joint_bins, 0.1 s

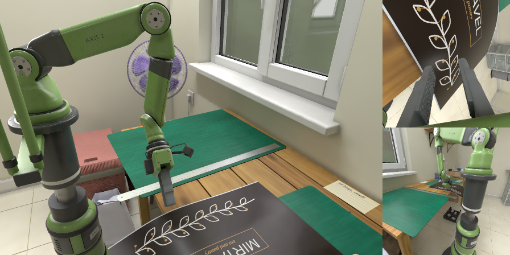R joints 21 68 124 -131 57 90, 251 -270 43, -7 -70 -71, -8 -70 71, 35. Camera 83 -745 516, 39 81 -44, 90 -43 0

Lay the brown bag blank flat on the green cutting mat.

127 131 135 120 134 138 118
